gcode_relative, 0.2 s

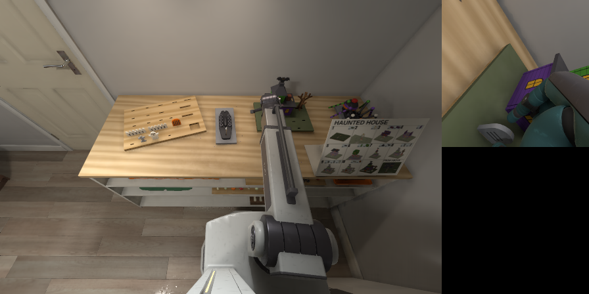R 712 -107 67, -7 -32 -95, 100 -4 -6, 8, tips 21 27 123, 21 71 124, 5 29 74, -8 26 70, -18 29 63. Base. Head 0 57. Camera 24 171 799, 54 0 -84, 0 -100 0

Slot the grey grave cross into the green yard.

G91 G1 X1.2 Y15.1 Z16.0 A0.5 B-0.1 C0.2 S9.0
M100 (index) 0.0 2.6 0.0
